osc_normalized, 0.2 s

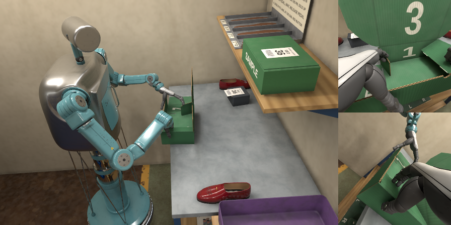R 421 -7 925, 12 10 -99, 8 99 11, 57, tips 15 11 125, 22 83 126, 4 83 125. L 426 222 925, -1 -64 -77, -100 2 -1, 96, tips -5 8 120, 22 -132 105, 5 -128 109. Base. Camera 484 -1147 1901, -4 80 -60, 100 -1 -8

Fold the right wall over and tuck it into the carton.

[0.015, -0.004, -0.064, -0.051, 0.097, -0.017, -0.10, 0.001, 0.021, 0.000, -0.003, 0.011, -0.001, 0.000, 0.000, 0.000, 0.001, 0.000, 0.009, 0.000, 0.000, 0.000, -1.00, -0.008, -0.012, -0.002, 0.000, 0.000, 0.000, 0.000, 0.000, 0.000, 0.000, 0.000, 0.000]
